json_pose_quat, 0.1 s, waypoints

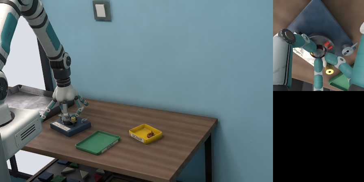R 569 58 54, 1 0 -100, -51 -86 -1, 24, tips 0 -20 133, 110 -36 132, 12 16 133, -12 16 133, -112 -36 130. Camera -876 -909 852, 84 38 -38, 38 -92 -8
{"arm": {"position": [0.569, 0.058, 0.054], "rotation": [0.001, -0.965, 0.262, -0.007], "gripper": 0.024, "thumb": [0.000, -0.020, 0.133], "index": [0.110, -0.036, 0.132], "middle": [0.012, 0.016, 0.133], "ring": [-0.012, 0.016, 0.133], "little": [-0.112, -0.036, 0.130]}}

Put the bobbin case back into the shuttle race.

{"arm": {"position": [0.569, 0.058, 0.055], "gripper": 0.026, "thumb": [0.000, -0.022, 0.133], "index": [0.112, -0.036, 0.130], "middle": [0.013, 0.017, 0.133], "little": [-0.112, -0.036, 0.129]}}
